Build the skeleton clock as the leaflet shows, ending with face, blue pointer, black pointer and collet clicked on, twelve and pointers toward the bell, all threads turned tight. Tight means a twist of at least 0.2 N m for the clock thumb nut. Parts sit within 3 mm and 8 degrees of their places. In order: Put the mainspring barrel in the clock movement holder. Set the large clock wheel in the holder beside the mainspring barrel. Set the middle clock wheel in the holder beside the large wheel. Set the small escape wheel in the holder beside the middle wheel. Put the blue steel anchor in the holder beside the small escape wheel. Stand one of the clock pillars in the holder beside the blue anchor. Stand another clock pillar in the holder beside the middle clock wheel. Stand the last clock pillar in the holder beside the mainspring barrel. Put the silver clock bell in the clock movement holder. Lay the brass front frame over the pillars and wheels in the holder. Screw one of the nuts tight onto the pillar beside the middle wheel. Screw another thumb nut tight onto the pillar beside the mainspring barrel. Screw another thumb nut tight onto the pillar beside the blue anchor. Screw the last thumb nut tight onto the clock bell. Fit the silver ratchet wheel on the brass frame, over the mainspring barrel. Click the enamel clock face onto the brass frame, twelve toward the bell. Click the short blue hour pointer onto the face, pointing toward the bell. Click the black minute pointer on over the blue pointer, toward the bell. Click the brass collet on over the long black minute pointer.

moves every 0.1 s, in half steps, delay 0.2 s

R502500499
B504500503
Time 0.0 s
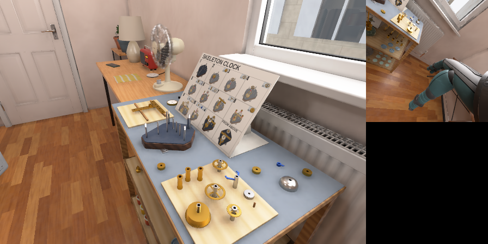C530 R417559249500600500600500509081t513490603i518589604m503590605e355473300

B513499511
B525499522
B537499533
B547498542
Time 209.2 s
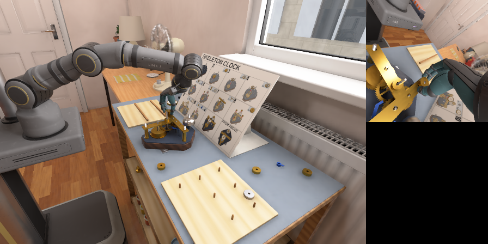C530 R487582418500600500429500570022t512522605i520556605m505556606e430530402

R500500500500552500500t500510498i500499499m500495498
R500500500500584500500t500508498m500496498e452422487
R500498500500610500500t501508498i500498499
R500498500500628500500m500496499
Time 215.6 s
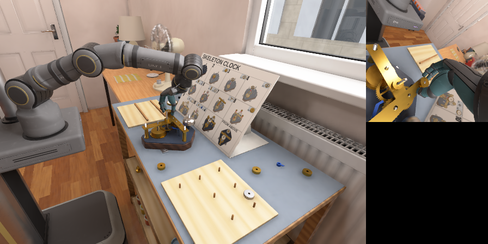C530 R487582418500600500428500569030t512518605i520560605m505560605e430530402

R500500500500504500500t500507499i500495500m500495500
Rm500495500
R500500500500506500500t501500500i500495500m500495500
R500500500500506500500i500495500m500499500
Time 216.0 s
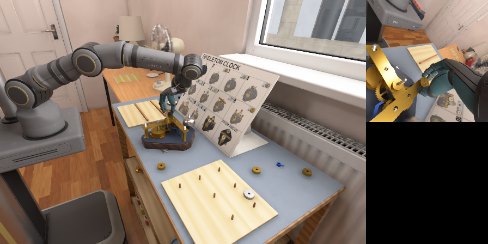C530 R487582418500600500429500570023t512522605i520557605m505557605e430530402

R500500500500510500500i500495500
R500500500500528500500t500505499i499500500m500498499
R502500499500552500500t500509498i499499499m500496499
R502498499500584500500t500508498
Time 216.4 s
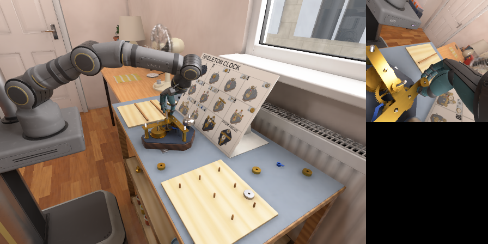C530 R487582419500600500432500573021t513521605i521553606m505556605e429529402

R500498500500610500500i499497499e434404489
R500498500500628500500t502507499
R500498500502636499500m500496498
R500498500502638499500t502509498i499496499
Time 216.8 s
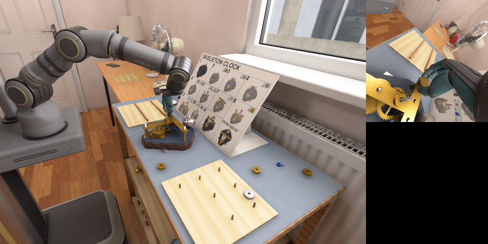C530 R487582419500600499473500596020t512522604i520554605m506555606e423519399

R499498498500638500500t501510498
R499498498500638500500t501511497m499496499
R499498498499636498500
R499498498499624498500t501512497i500495498m500494498
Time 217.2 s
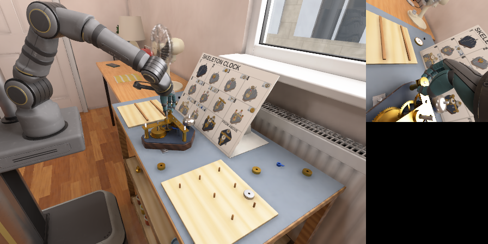C530 R487582419499600500549500587019t512522604i520554605m506555605e408503401

R501500497499612498500
R501500497499602498500
R502500499499596498500t502509498i499494499
R500500500499594498500
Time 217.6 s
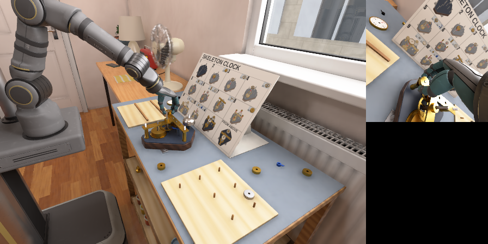C530 R486583419499600500594501534018t512524604i521554605m506556606e396496407

R502502499497596499500
R501500494497610502500
R500498493496624500500e498572664
R499496491494634499500
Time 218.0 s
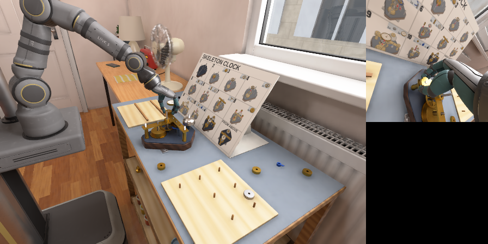C530 R487583419499600502598501481019t511525604i521553605m508559606e393497420

R498494489493640500500
R494496487494642501500t502509497
R491496485495642503500t502509498m494486496
R482498483494644506500i500499500
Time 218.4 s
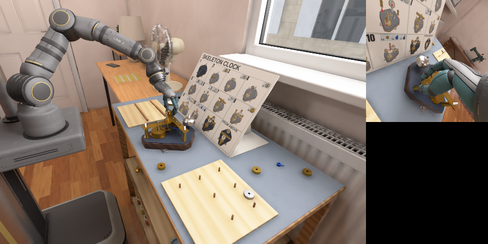C530 R489582421501600503560502420016t512527604i520549604m512562607e394509444

R474500481495632508500i500499500
R467500481495594510500t500502500i500498500m493487496
R485504498497548507500
Rt493506498i499497499
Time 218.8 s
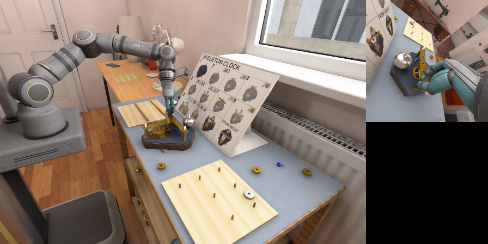C530 R488582418502600501489502401009t520531603i520549604m507555606e407525449

Rt492506498
hold
Rt492505499m500493497
Rt492500500i500501500m500495498
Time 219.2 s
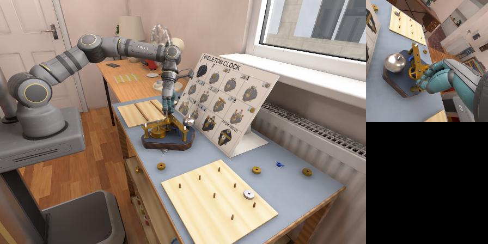C530 R488582418501600500475501403005t523533603i519548604m505553606e412529447

R491502508499496503500t492492502i500506501m500501499
R493502507499494503500t491486502i501511501m500506499
R493502507499492503500t491484503i500511501m500507499
R495502503498478504500t489485502m500507500
R497502499498456504500t491490500m500504500
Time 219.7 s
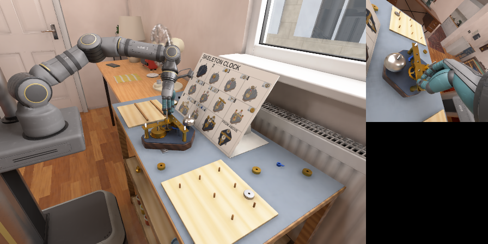C530 R487582418501600501476501403011t522530603i520553605m505555605e412529447

R500500500498424501500t496497500i500501500m500501500
R500498500500394500500t500501500
R498498501500372500500
R497500499498362501500
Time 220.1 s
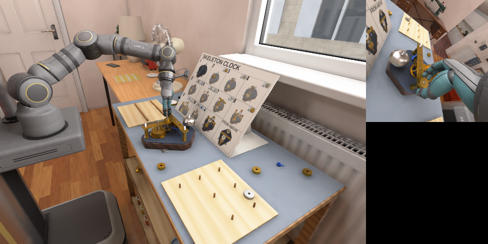C530 R487582418500600500497500400032t511516605i520560605m506561605e407525450

R497502499498358501500t501501500
R498504501500358500500
R498502501500370500500
R501500502501386497500
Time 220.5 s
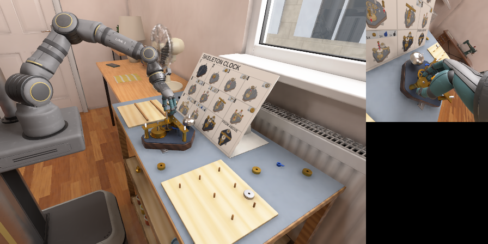C530 R487582418499600500565501424030t512518605i520560605m506561605e394510444

R501498502501400497500
R503496501501408497500
R502494499501410497500m500503502
R503494501502412499500e518500426
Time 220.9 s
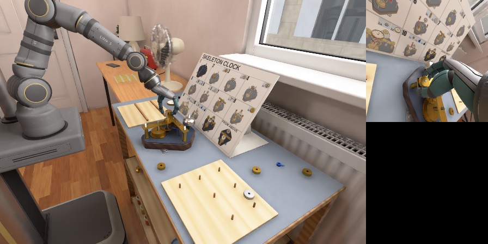C530 R486583418499600500599501483029t513518605i520560605m505558604e393497422

R504494500502406499500m500504503
R506496501503388501500
R506496501504372500500m501500500
R506496501504362500500m500498499
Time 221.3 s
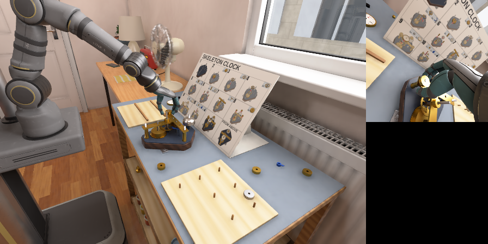C530 R486583418499600498594502533030t513518605i520560605m505561606e395496408

R503496501506358499500
R501498497506358501500
R501500497504358502500
R500500496502358503500
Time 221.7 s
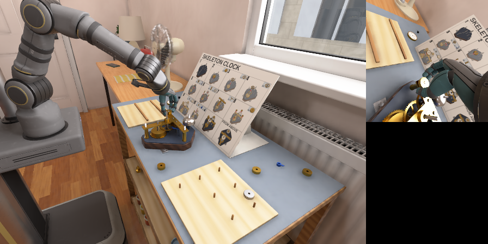C530 R487582419500600498547502588030t513518605i520560605m505560606e406502401

R500500496501360502500
R500500496501360502500
R498502497501376502500
R499502498499418503500
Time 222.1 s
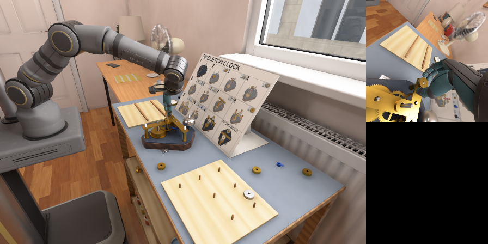C530 R487582419501600500468501595030t513518605i520560605m505560606e422517399

hold
hold
hold
hold
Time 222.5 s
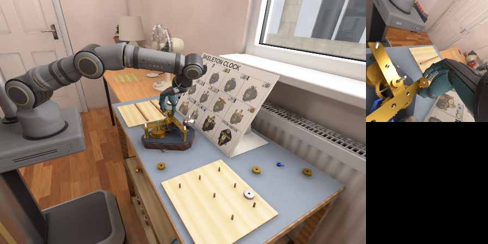C530 R487582419500600500424500565029t513518605i520560605m505560606e431532402

R499498498t500502500i500498500m500497500
R499498498500502500500t500506500i500495500m500494500
R499498498500504500500
R500498500500506500500t500505500i500495500m500494500
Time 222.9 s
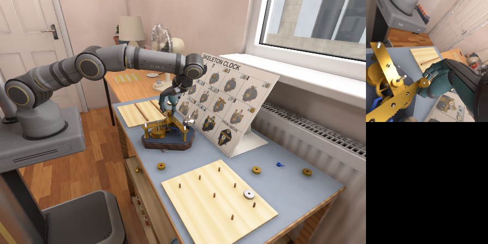C530 R487582418500600500423500564028t513519605i520559605m505559606e431533403

R500500500500506500500t500500499i500495500m500499500
R500500500500510500500i500495500m500499499
R500500500500528500500t500504499i500499499m500497498
R500500500500552500500t501509499i500498499m500495498
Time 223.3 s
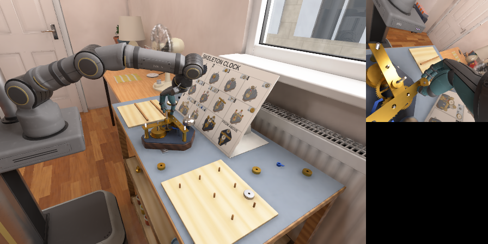C530 R487582418500600500425500566021t513521605i520554606m505555606e431532402

R502498499500584500500t501511498i499498499m500494498
R500498500500610500500i499497499e436402481
R500498500500626500500t501508498
R499498498500632500500
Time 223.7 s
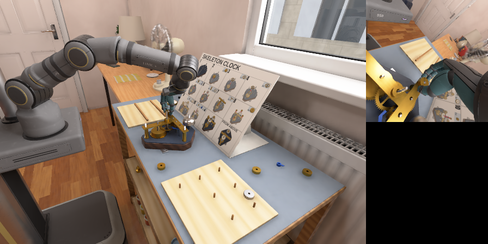C530 R487582418500600500450500586019t513523604i520554605m506555605e427525400

R501498497502634499500t500510498i500496499
R501498497500636500500t501511497m499494498
R501498497499636498500t501512497i499495499m499493498
R501500497499634498500
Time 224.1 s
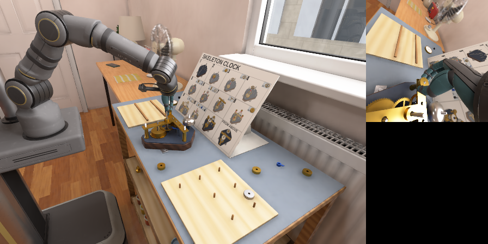C530 R487582419499600500522500598018t513523605i520553605m506555605e414508399

R499500498499628498500
R500500496499622498500
R500500496499612498500
R501500497499602498500
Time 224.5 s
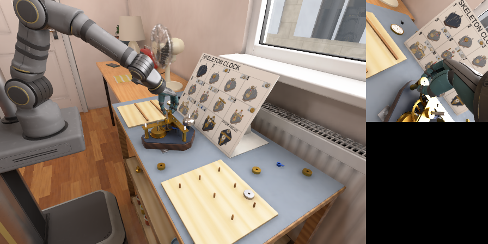C530 R487582419499600500583501556018t513524604i520554605m505555606e400498404

R501500497499594498500
R501502497500594500500t499509498i499492498m500491497
R501500497499600498500e488528625
R501498497497598499500
